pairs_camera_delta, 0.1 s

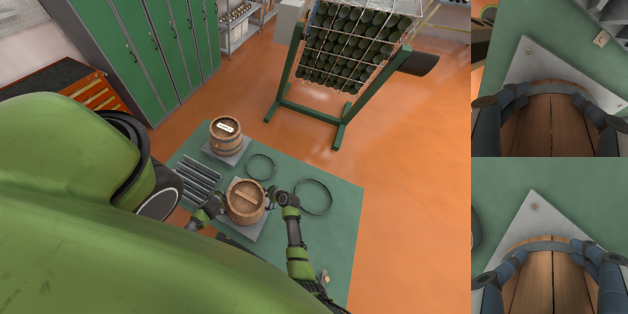R 181 260 939, -21 52 83, 24 85 -47, 65, tips 0 -42 146, 12 39 147, -12 41 146. L -68 282 928, 21 49 85, 5 -87 49, 65, tips 0 43 145, 12 -37 146, -12 -40 145. Base. Camera 1004, 0 -51 -86

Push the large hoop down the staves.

R: position x=+11 y=+1 z=+0 rotation rx=-0.1 ry=+0.1 rz=-0.3 grip=-3 thumb thumb_x=+0 thumb_y=+1 thumb_z=+0 index index_x=+0 index_y=+1 index_z=+0 middle middle_x=+0 middle_y=-4 middle_z=+1 | L: position x=-12 y=+1 z=+0 rotation rx=-0.2 ry=-0.3 rz=+0.8 grip=-27 thumb thumb_x=+0 thumb_y=-16 thumb_z=-2 index index_x=+0 index_y=+10 index_z=-1 middle middle_x=+0 middle_y=+12 middle_z=+0 | base forward=+0 left=+0 turn_left=+0.0
